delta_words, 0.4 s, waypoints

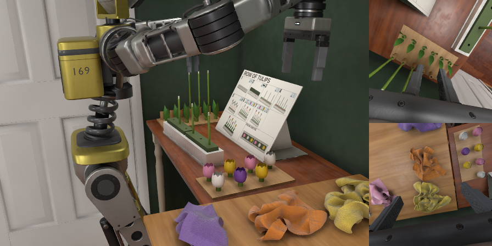R 265 153 837, -8 100 -3, -29 0 96, 110. L 29 275 1658, 0 100 -1, -82 -1 -57, 28. Base. Camera 546, -1 31 95, 100 4 0

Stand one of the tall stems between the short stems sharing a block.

R right 0 L left 14 down 13 away 121 tipaway 1 cw 11 B500500500
